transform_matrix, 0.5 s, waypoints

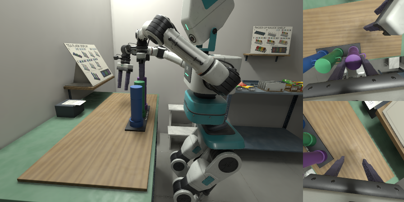R 554 -190 130, 12 13 -98, 74 -67 0, 73. L 403 -82 205, 0 0 -100, 0 -100 0, 58. Base. Camera 296 815 394, 5 -94 -33, -100 -6 2
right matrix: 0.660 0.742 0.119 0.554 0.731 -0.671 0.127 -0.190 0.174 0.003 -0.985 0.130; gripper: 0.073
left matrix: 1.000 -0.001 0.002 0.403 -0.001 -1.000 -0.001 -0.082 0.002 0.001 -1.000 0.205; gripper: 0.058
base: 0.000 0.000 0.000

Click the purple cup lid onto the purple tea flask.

left matrix: 1.000 0.000 0.003 0.403 0.000 -1.000 -0.003 -0.082 0.003 0.003 -1.000 0.202; gripper: 0.074
